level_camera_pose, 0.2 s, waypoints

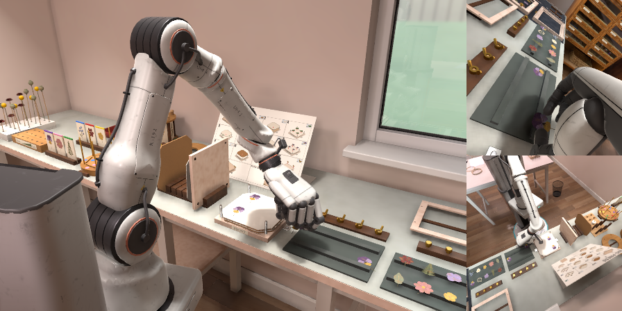R 172 607 886, 3 100 -2, 74 -3 -68, 15, tips 24 39 155, 24 90 157, 9 62 99, -14 58 87, -31 57 79. Base. Camera 664, -1 39 92, 100 2 0
R543652471503600498574497432015t500500500i500500500m500500500r500500500l500500500 B500500500

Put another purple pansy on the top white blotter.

R534645479502600498572497430012t500502499i500497499m500500501l501500500 B500499500
